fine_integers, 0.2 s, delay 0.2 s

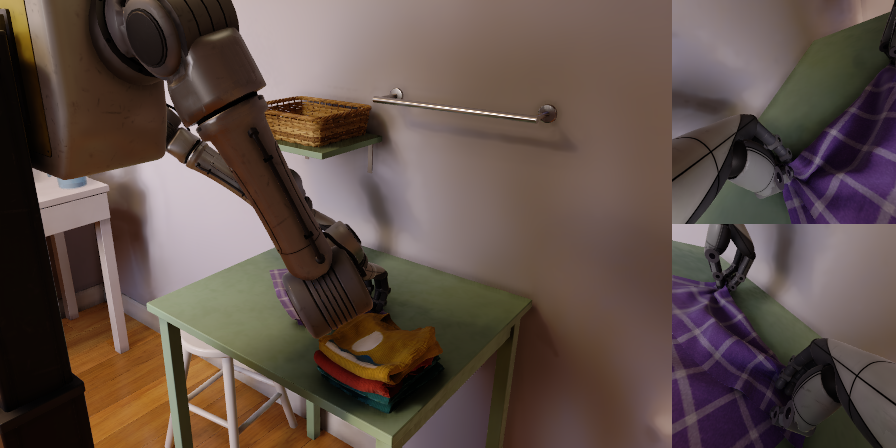R 557 -164 18, 4 0 -100, 100 4 4, 23, tips 15 31 134, 24 70 136, 6 71 135, -11 70 131. L 685 62 25, -3 2 -100, -83 56 4, 0, tips 19 -51 131, 27 -62 136, 5 -58 135, -11 -53 131. Base. Camera -352 -831 662, 72 59 -36, 64 -77 0
55707,-16412,1766,21594,22414,374,2339,1533,3082,13393,2448,7030,13561,616,7053,13509,-1102,7014,13076,68468,6249,2549,14677,-27574,-514,0,1889,-5104,13106,2681,-6235,13640,534,-5829,13475,-1123,-5348,13112,0,0,0

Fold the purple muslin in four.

55379,-16435,1401,21638,22435,358,840,1692,3854,13416,2452,6016,13482,615,6397,13511,-1122,6252,13129,68491,6240,2545,14679,-27572,-515,0,2086,-6996,12131,2194,-4265,12813,600,-5123,13104,-1123,-5343,13113,9,8,4
